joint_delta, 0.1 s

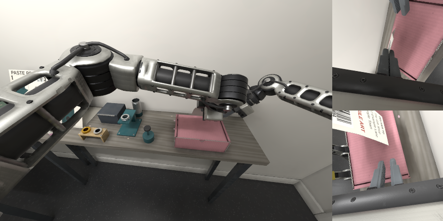R joints 82 49 -87 75 -59 69 -70, 535 -200 130, 5 61 -79, 100 -5 2, 12. L joints 100 -5 -98 89 -121 84 7, 490 -110 198, 67 -1 -74, -74 1 -67, 0. Torso joints 438. Base. Head 6 39. Camera 125 8 473, 77 8 -63, 10 -100 0

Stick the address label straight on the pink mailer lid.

L498487500488498498501499 B500500500
